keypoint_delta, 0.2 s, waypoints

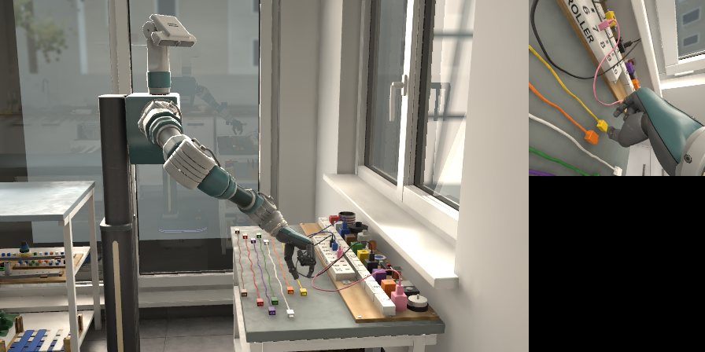R 111 581 1455, 10 88 -47, 99 -3 14, 11, tips 15 29 124, 16 65 125, 7 43 74, -10 41 66, -22 39 60. Base. Camera 1434, 0 20 98, 100 -1 0

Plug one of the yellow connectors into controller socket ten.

R500505500495500500504500501t500500500i499501500m500500500r500500500l501500500 B500500500
